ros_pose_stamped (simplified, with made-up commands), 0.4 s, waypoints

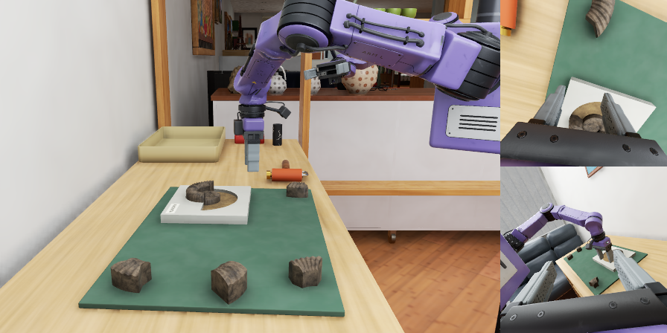R 487 -159 324, 1 100 -7, 98 -2 -18, 94. L 546 174 101, 1 0 -100, -59 81 -1, 60. Camera 25 1075 371, 49 -84 -26, -86 -50 0
right_pose: {position: {x: 0.4869, y: -0.1592, z: 0.3238}, orientation: {x: -0.564, y: -0.465, z: -0.438, w: 0.523}}
right_gripper: {position: 0.0940}
left_pose: {position: {x: 0.5458, y: 0.1736, z: 0.1013}, orientation: {x: -0.312, y: 0.950, z: -0.001, w: 0.004}}
left_gripper: {position: 0.0597}

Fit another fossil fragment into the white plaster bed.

right_pose: {position: {x: 0.4868, y: -0.1594, z: 0.3238}, orientation: {x: -0.564, y: -0.465, z: -0.438, w: 0.523}}
left_pose: {position: {x: 0.4433, y: 0.1005, z: 0.0847}, orientation: {x: -0.172, y: 0.985, z: -0.002, w: 0.003}}
